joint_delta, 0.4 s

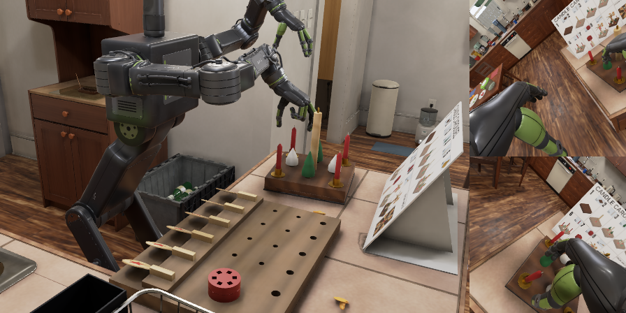R joints 94 8 -87 103 58 -86 85, 445 100 146, -2 5 -100, 98 21 -1, 76, tips 15 1 125, 24 92 125, 6 92 125, -10 40 66, -21 39 59. L joints 120 83 -71 125 96 -100 42, 340 341 321, 0 0 -100, -100 0 0, 96, tips 15 12 123, 21 -106 124, 4 -106 125, -13 -107 122, -28 -104 102. Torso joints 460. Base. Camera 813 -1186 563, -37 85 -37, 91 41 3

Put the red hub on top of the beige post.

R527607522625542475509500t500500500i500500500m500499500r500500500l500499501 L500499500500500499501500 B500500500
